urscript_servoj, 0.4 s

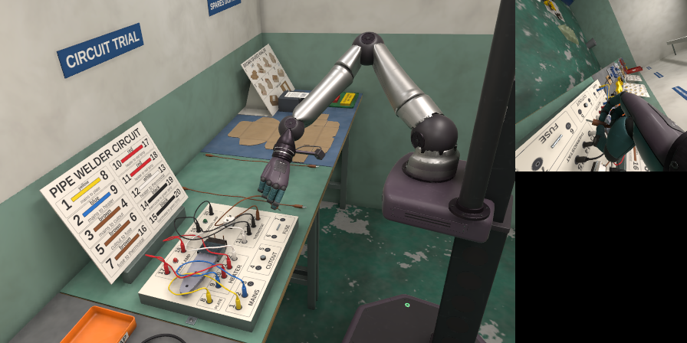R joints 37 61 68 113 -8 25 -104, 428 253 917, 25 30 -92, -42 89 18, 0, tips 18 35 106, 20 55 108, 6 45 63, -11 42 56, -22 41 51. Torso joints 679. Base. Camera -59 1083 1591, 46 -73 -50, -86 -50 -7
servoj([0.6404, 1.0634, 1.1885, 1.9725, -0.1327, 0.4431, -1.8197])
rq_move(255)
set_thumb([0.018, 0.035, 0.106])
set_index([0.020, 0.055, 0.108])
set_middle([0.006, 0.045, 0.063])
set_ring([-0.011, 0.042, 0.056])
set_little([-0.022, 0.041, 0.051])
set_torso([0.679])
set_base([0.000, 0.000, 0.0000])

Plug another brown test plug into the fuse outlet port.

servoj([0.9205, 1.3380, 1.2714, 2.1077, -0.2794, 0.2847, -2.1196])
rq_move(254)
set_thumb([0.019, 0.042, 0.102])
set_index([0.020, 0.048, 0.104])
set_ring([-0.010, 0.042, 0.056])
set_little([-0.021, 0.041, 0.052])
set_base([0.000, 0.000, -0.0001])
